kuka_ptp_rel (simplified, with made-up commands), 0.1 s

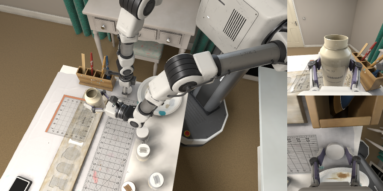R joints 103 -18 97 32 -7 31, 496 -138 13, 0 -1 -100, -72 -70 0, 61. L joints 91 -19 71 142 -74 13, 687 -93 181, 57 -82 0, -82 -57 0, 66. Torso joints 737. Camera 717 348 961, -26 -38 -89, -86 52 3

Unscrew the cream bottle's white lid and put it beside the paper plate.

R: GRIP(74.7)
L: GRIP(56.2)
